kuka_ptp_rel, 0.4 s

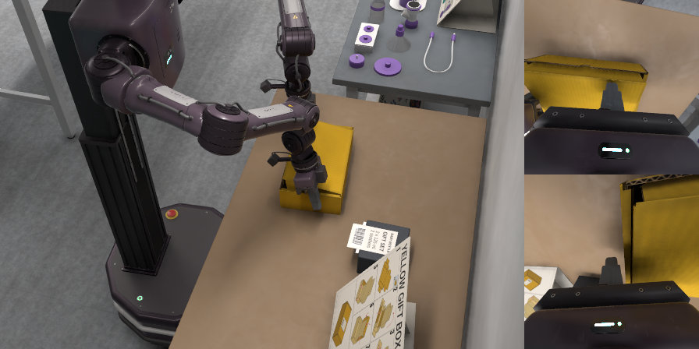R joints 89 23 -119 88 -67 -19 158, 530 -163 64, 26 -23 -94, 6 97 -22, 0. L joints 90 25 -106 100 -71 -4 164, 449 56 124, 4 -5 -100, 0 100 -5, 0. Torso joints 792. Base. Camera 702 -1286 1456, -18 64 -74, 98 21 -6

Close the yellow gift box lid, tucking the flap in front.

R: PTP_REL {A1 -0.42, A2 -1.08, A3 0.26, A4 -1.38, A5 -0.11, A6 0.42, A7 -0.19}
L: PTP_REL {A1 -2.17, A2 -0.74, A3 -1.10, A4 -2.44, A5 1.80, A6 -1.28, A7 -1.76}
